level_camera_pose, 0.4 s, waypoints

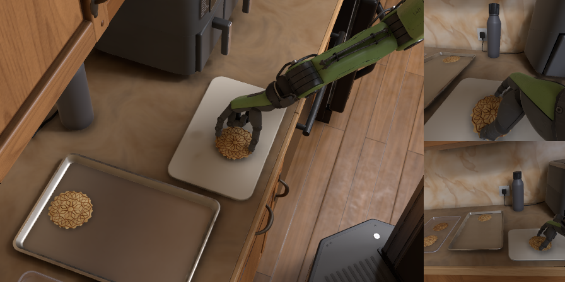R 90 1225 889, -24 85 -46, -88 0 47, 51, tips 16 2 125, 15 90 125, 6 45 63, -10 42 56. Camera 2169, 2 81 58, 100 -3 0
R523806472476585454412500547051t500500500i500500500m500500500r500500500

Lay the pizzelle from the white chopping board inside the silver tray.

R523802472475585454412500548036t500510500i500490500r500499500
